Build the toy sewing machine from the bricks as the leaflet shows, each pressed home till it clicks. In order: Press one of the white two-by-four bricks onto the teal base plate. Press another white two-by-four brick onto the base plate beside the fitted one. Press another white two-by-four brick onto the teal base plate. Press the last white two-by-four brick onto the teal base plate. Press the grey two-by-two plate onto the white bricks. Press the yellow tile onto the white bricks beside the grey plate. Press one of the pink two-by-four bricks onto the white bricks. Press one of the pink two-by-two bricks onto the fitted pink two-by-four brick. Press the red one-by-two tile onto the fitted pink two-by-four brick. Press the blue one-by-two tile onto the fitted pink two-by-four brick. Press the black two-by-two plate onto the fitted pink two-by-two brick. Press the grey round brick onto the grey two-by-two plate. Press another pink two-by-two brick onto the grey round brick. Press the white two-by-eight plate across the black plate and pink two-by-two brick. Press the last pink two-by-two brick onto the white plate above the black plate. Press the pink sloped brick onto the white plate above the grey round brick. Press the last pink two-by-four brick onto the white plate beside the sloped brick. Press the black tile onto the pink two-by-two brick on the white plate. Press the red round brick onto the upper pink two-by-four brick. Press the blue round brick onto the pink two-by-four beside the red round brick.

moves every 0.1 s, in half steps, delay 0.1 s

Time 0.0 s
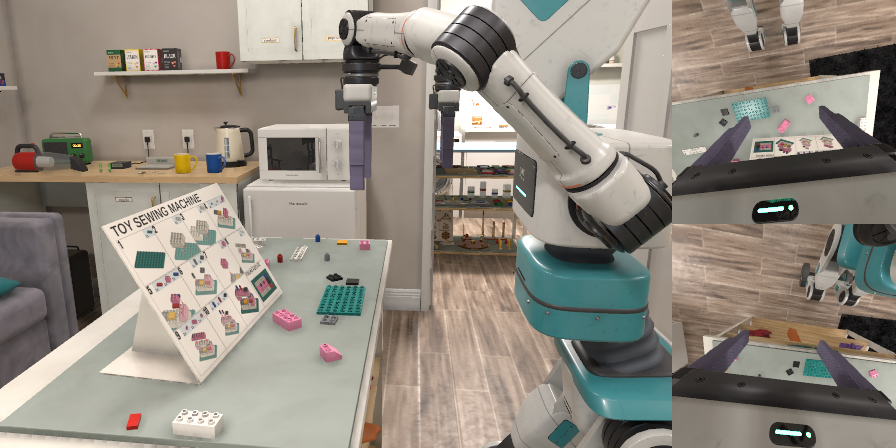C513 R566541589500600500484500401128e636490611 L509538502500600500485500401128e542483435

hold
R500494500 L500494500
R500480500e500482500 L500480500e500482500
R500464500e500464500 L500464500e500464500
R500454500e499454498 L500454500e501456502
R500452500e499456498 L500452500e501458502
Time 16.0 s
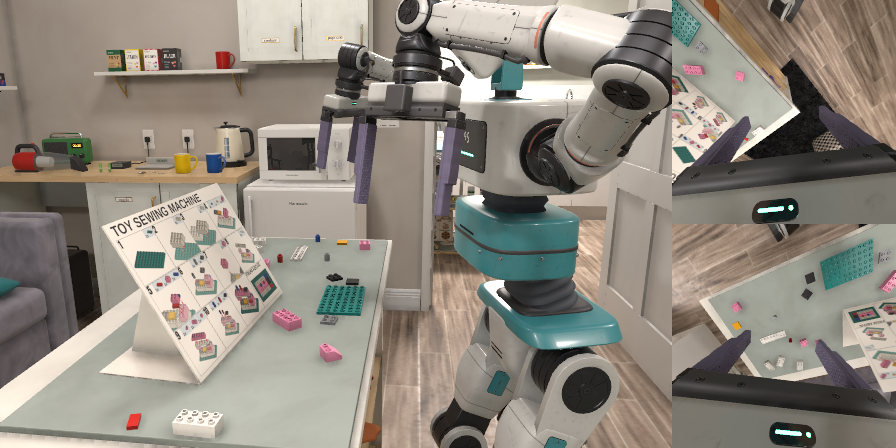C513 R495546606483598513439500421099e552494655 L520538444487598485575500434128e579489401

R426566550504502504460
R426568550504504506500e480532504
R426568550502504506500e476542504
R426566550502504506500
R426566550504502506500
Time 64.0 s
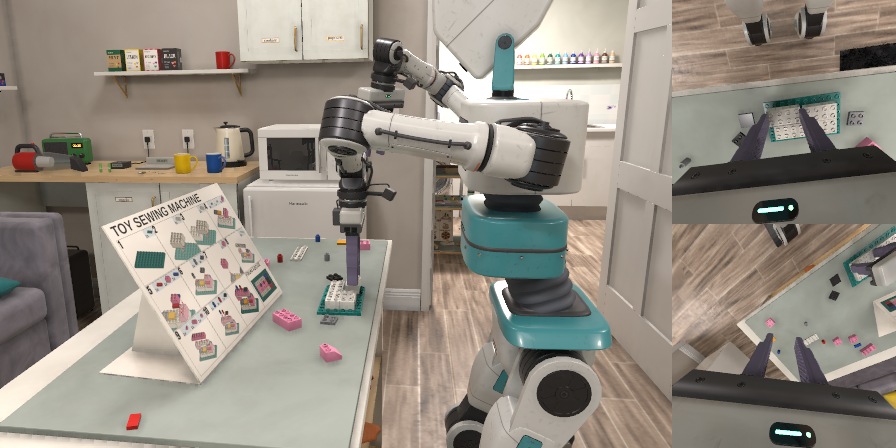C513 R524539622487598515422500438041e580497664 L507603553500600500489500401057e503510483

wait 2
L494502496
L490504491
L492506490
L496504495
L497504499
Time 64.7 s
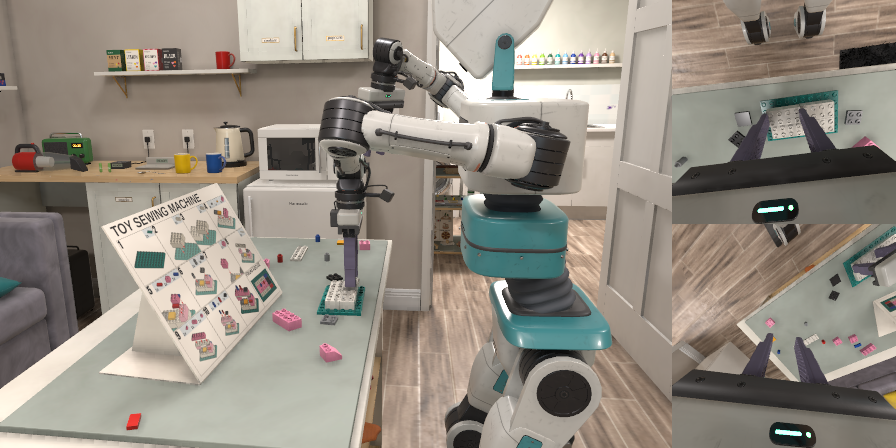C513 R524539622487598515422500438041e580497664 L506604551500600500489500401057e502511481

L498504501
L500508500
L500510500
L500508500
hold
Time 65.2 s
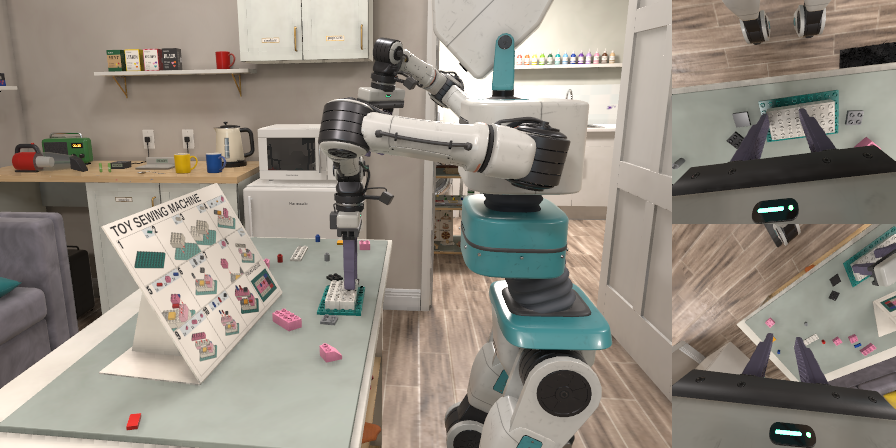C513 R524538622487598515422500438041e580497664 L506605552500600500489500401057e502511481

L500504500
L500500500
hold
hold
L500500500500500500510
L500500500500500500509
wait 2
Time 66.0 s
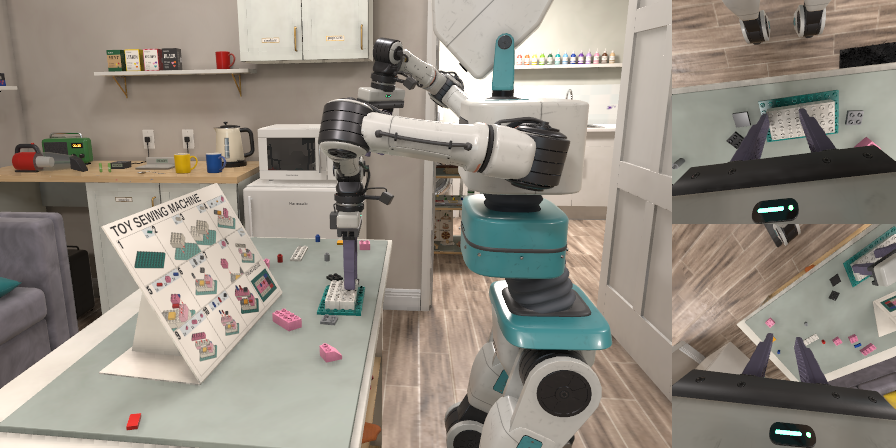C513 R524539622487598515422500438041e580497664 L506605552500600500489500401061e502511481

hold
hold
L500496500
L500490500
L500488500500500500460
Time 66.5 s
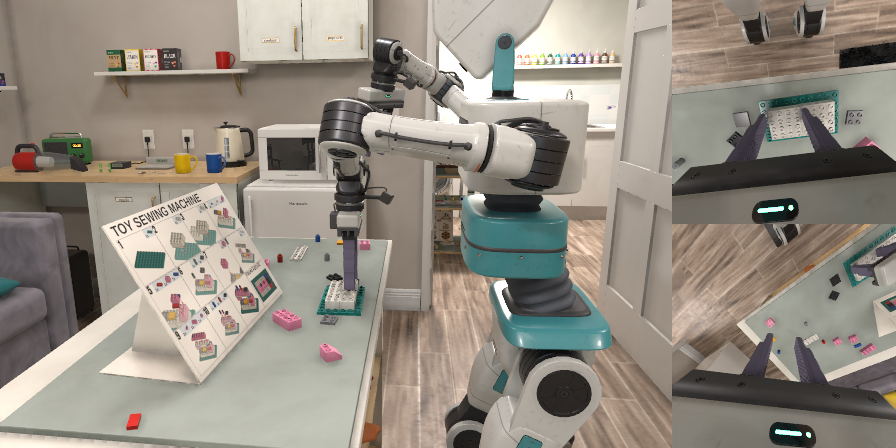C513 R524539622487598515422500438041e580497664 L506604551500600500489500401066e502511481

L498494501500500500460
L498498501500500500468
hold
L500502500
L500506500
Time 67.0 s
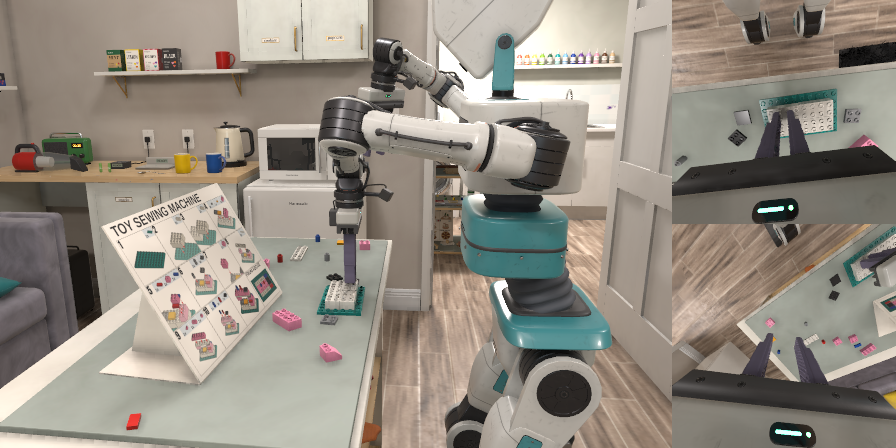C513 R524539622487598515422500438041e580497664 L505604552500600500489500401014e502510481

L500510500
L500510500
L498510501
L498514501
L498518501
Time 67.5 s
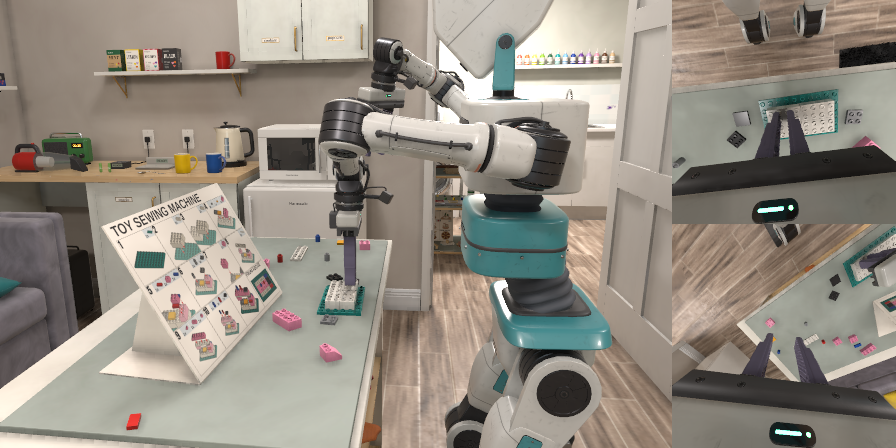C513 R524538622487598515422500438041e580497664 L505605552500600500489500401014e502511481

L500522500e500506506
L500526500e500506506
L500528500
L499528498
hold
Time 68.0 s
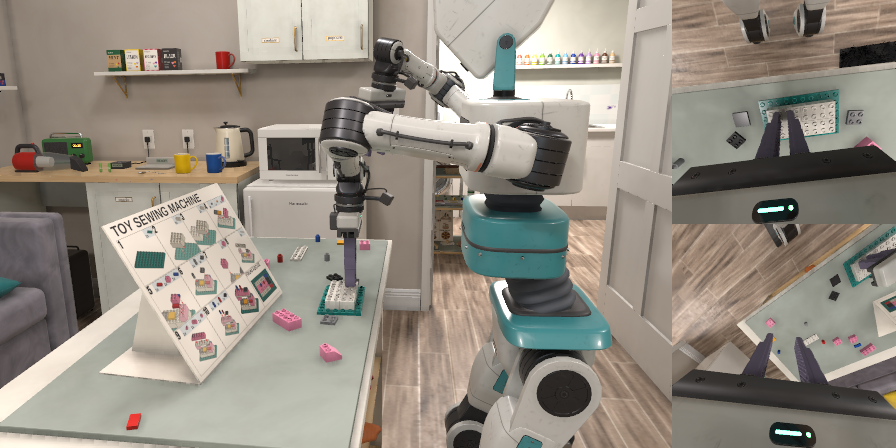C513 R524538622487598515422500438041e580497664 L505605552500600500489500401013e502511482

L499520498
L497508499
L497502499
hold
L500500500
hold
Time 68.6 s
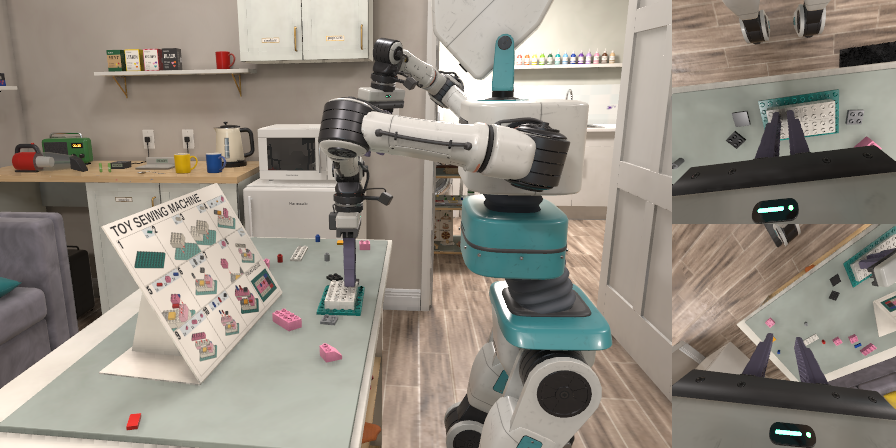C513 R524538622487598515422500438041e580497664 L505605552500600500489500401014e502511482

hold
L497482492500492500529
L494464481500480500500
L484468453500466500500
L472484425500454500500
L467500410500444500500
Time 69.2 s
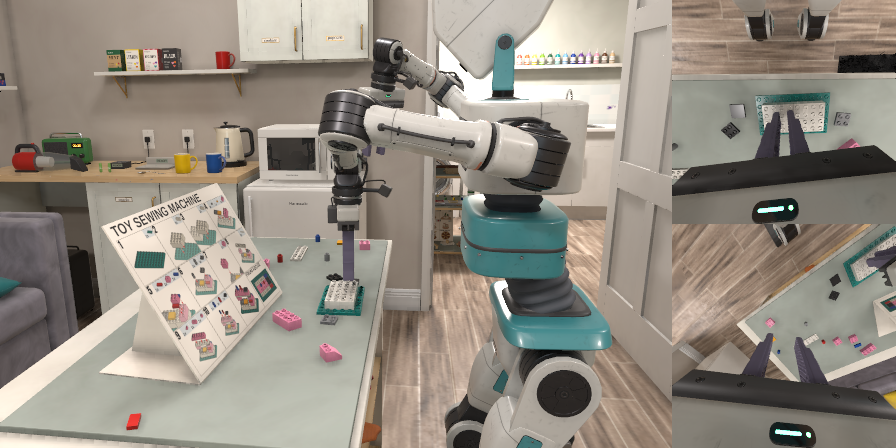C513 R524539622487598515422500438041e580497664 L503600544500600500508500400021e503506471

L466508408500438500500e510490416
L471514415500434500500e513492426
L475514426499432498500e514496440
L480514441499432498500
L483510457498432501500
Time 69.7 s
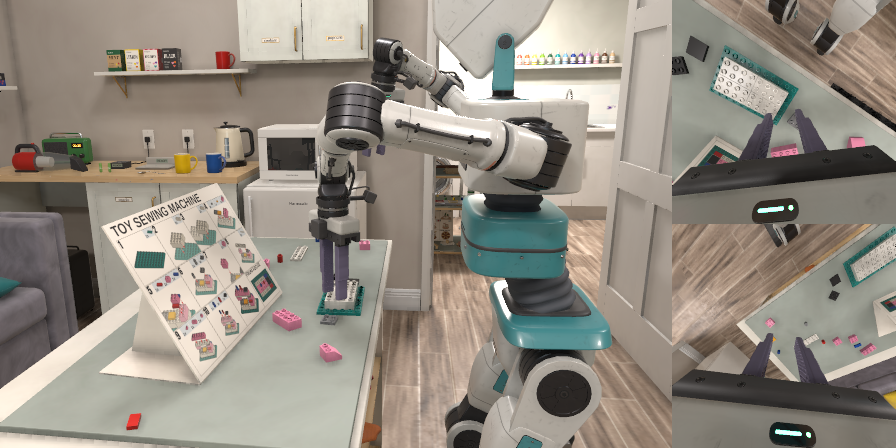C513 R524539622487598515422500438041e580497664 L495602522500600501563500422043e506505452

L491506473498436501500
L495504487498442501500
L498502494500446500500
L497502497500452500500
L499500498500472500500
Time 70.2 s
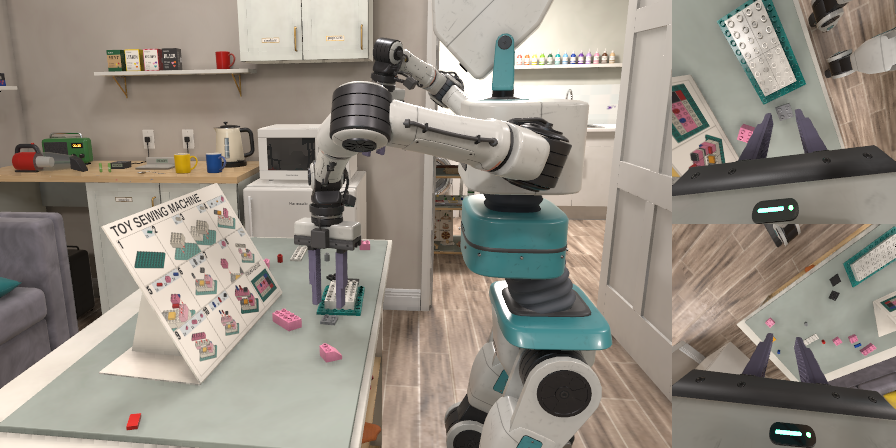C513 R524539622487598515422500438041e580497664 L493604517500600500596500472043e507505450

L500500500
hold
L500500500500500500500
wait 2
L502520499
L502536499e494512513
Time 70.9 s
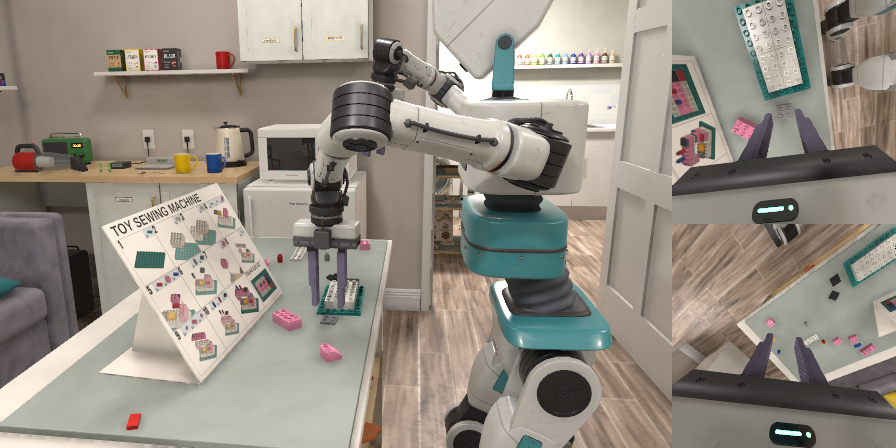C513 R524538622487598515422500438041e580497664 L493605516500600500597500476043e507506450

L502536499
L500522500
L500512500
hold
hold
